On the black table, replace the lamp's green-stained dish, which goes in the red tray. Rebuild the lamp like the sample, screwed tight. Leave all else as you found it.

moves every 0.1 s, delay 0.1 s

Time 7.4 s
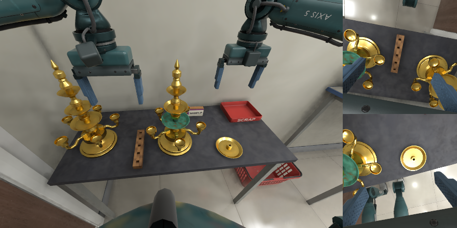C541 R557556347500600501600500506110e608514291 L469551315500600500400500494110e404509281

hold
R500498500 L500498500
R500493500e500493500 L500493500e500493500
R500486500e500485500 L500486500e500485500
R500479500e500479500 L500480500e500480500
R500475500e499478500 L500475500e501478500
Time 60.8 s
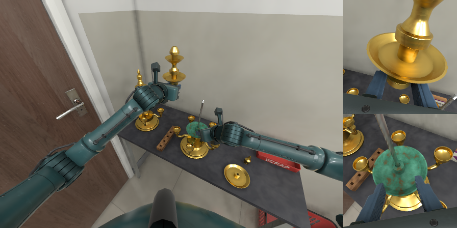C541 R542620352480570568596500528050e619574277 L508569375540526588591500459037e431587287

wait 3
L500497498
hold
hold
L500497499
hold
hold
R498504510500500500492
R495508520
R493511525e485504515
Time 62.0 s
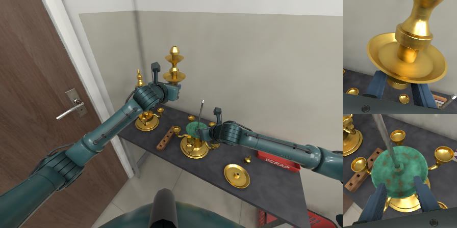C541 R541622356480571568596500528042e616575280 L508569375540526588591500459037e431587287

R493512525e485503514
R495512520
R496511513
R498507506
hold
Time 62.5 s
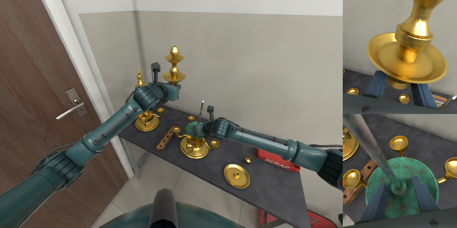C541 R538628365480571568596500528042e610577284 L508569375540526588591500459037e431587287

hold
R500499499500500500460
R500500500500500500460
R500499500500500500464
R500499499
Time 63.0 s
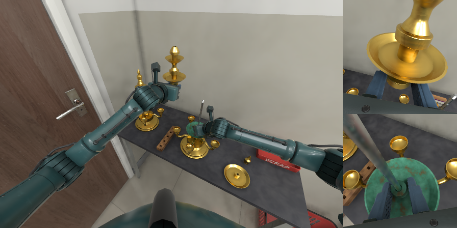C541 R538628366480571568596500528023e610577284 L508569375540526588591500459037e431587287

hold
hold
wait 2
R501488499
R501474499
R501459500
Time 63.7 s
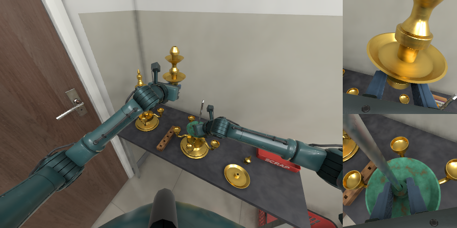C541 R538623365480571567596500528023e611576284 L508569375540526588591500459037e431587287

R501451500
R501447500e506478507
R501446500e505477508
R500447500e503478508
R500446500e501478508
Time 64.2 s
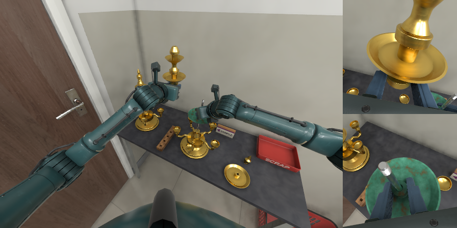C541 R538597365480571567596500529023e613564288 L508569375540526588591500459037e431587287

R500446500e500478508
R501447500e500479507
R505455499501501500500e500482505
R511464499501503500500e503485501
R525477497501506500500e511490492
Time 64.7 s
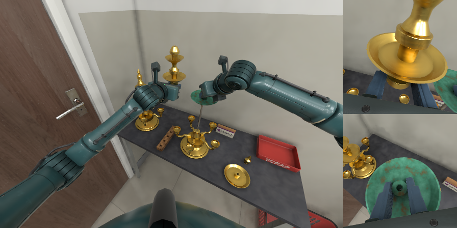C541 R540573365481571568596500527023e614555291 L508569375540526588591500459037e431587287

R538490495500508500500e520494482
R549500493500510501500e525497474
R554506493500511500500e527499469
R554515493501510500500e526499466
R551523493501509500500
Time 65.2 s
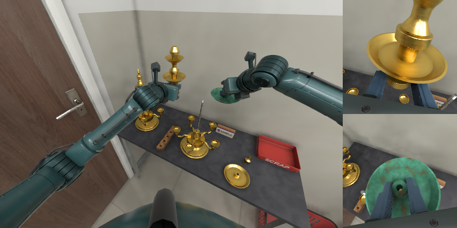C541 R565574363493571570600500510023e626553277 L508569375540526588591500459037e431587287

R548531493500509500500
R545534493500508499500
R544535493500508499500
R544535493500508500500
R544535493500508500500
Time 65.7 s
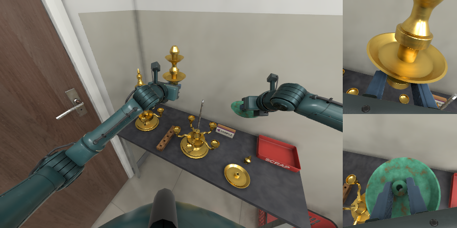C541 R590593361504571571600500494023e634553262 L508569375540526588591500459037e431587287

R543535493500508500500
R543535493500508500500
R543535493500507500500
R544536493500507500500
R543535493500508500500
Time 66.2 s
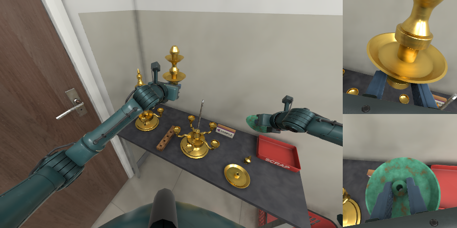C541 R611611358512571569598500482023e637553255 L508569375540526588591500459037e431587287

R543535493500508499500
R543535494501508499500
R543535494501508500500
R543535493500508500500
R543535493500507500500e496510506
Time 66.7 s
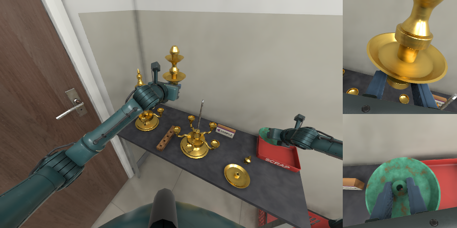C541 R636633356524571567594500466023e636558253 L508569375540526588591500459037e431587287

R542535493500507500500
R539530494500507500500
R531525494500506500500
R518513497500504499500
R506504499
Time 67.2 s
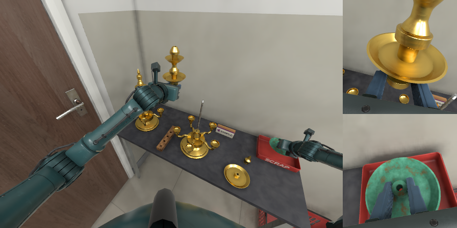C541 R654649353531571564590500457023e633565257 L508569375540526588591500459037e431587287

hold
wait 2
R499498499
R498505500
R498517502
R498525503
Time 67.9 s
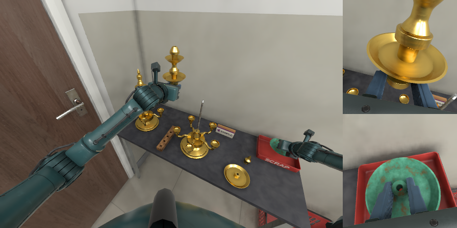C541 R654649354531571563590499456023e633566258 L508569375540526588591500459037e431587287

R499525501
R500521499
R500514499
R500507499
hold
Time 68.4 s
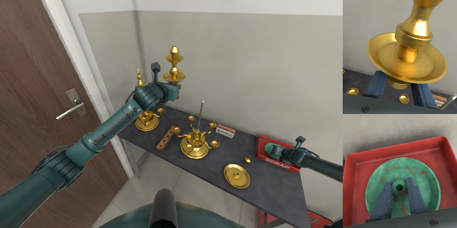C541 R654662354531571563590499456023e627575262 L508569375540526588591500459037e431587287

hold
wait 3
R500497500
hold
hold
hold
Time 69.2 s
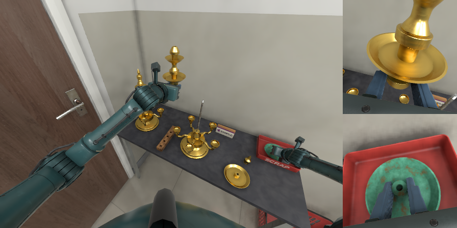C541 R654662354531571563590499456023e627575262 L508569375540526588591500459037e431587287

R500499500501500500519
hold
hold
hold
hold
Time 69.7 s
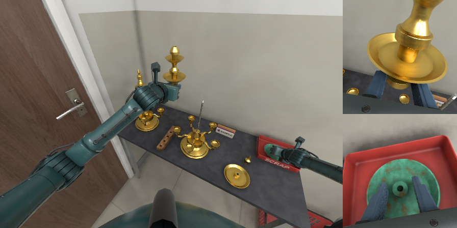C541 R654662355531570564590500456042e627575261 L508569375540526588591500459037e431587287

hold
R499492497
R497478495
R494466491
R488463487500498500500
R479468483499496500500e516469481
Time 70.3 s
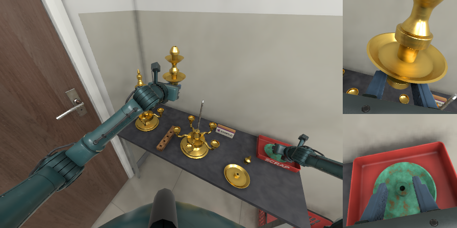C541 R652654353531570564590500456042e632569257 L508569375540526588591500459037e431587287

R468478479499495501500e512474484
R459486477500494501500
R455491475500493500500
R453494474500492500500
R453497474500492500500
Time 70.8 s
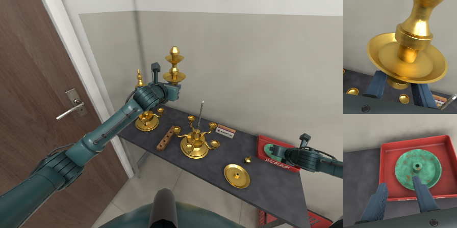C541 R633643340524571566594500466042e639556247 L508569375540526588591500459037e431587287

R454500474500492500508
R454502474500492501500
R454505474500492501500
R454507474500493500500
R453509474500493500500
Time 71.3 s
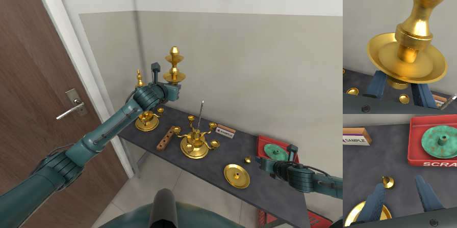C541 R608643326514571569598500480050e639556244 L508569375540526588591500459037e431587287

R454511474500492500500
R458511476500493500500
R464509479500494500500e495517504
R474507485500495500500
R488503494
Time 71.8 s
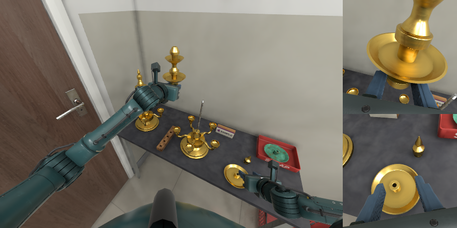C541 R587648313506571570600500492050e637564246 L508569375540526588591500459037e431587287

hold
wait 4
R500500499
hold
hold
R501510505500500500492
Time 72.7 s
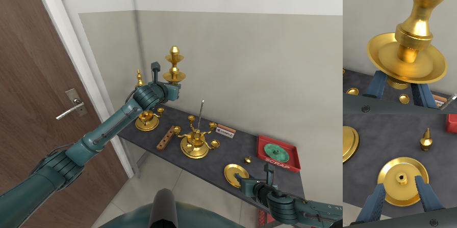C541 R585649313505571571600500494050e636565246 L508569375540526588591500459037e431587287

R502521510
R502527515
R502527516
R502522515
R501515512
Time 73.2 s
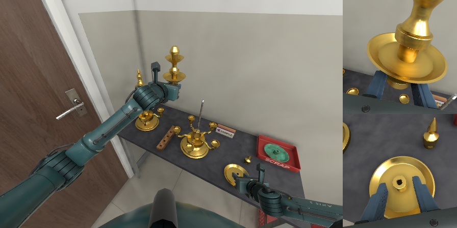C541 R586661320505571570600500494042e632574248 L508569375540526588591500459037e431587287

R501507506
R500502501
hold
R500500499500500500460
R500500500500500500460
R500499500500500500460
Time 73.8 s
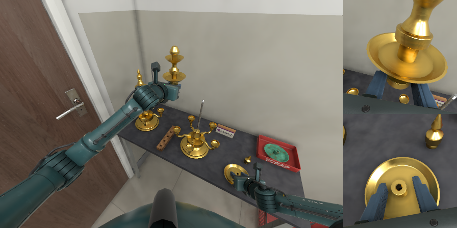C541 R586664322505571570600500494037e631576249 L508569375540526588591500459037e431587287

hold
hold
hold
hold
hold
R500484500
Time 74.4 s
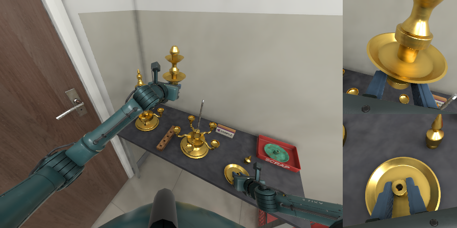C541 R586663322504571570600500494022e631576249 L508569375540526588591500459037e431587287

R500468500
R497454503
R493449505501499500500
R489448509501497500500
R486450512501496500500
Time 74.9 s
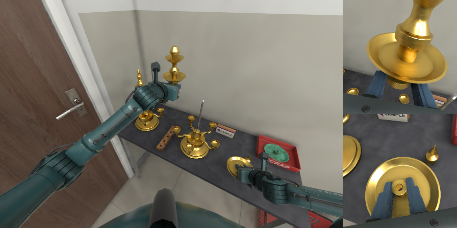C541 R584644323504571570600500495022e635566248 L508569375540526588591500459037e431587287

R484451515501496500500e503483507
R481451517501495501500
R482452517500495500500
R482453517500495500500
R481452517501495500500
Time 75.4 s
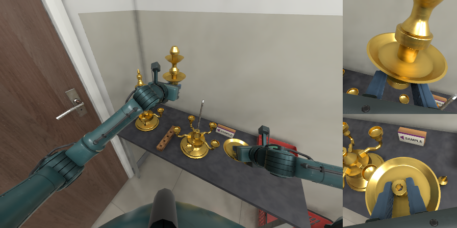C541 R574616332497571570600500504022e637558253 L508569375540526588591500459037e431587287

R481452517501495500500
R481452517501496500500
R481452517501496501500
R482452517501495500500
R482453517501495500500e490496526
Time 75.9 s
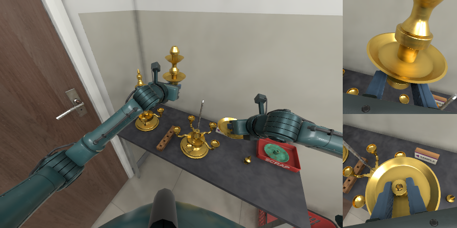C541 R565594340492571570599500512022e634558260 L508569375540526588591500459037e431587287

R479455519501495500500e485496532
R476459522500495500500e481498536
R471468527500495500500e475500540
R466477532501495500500
R464488534501495500500
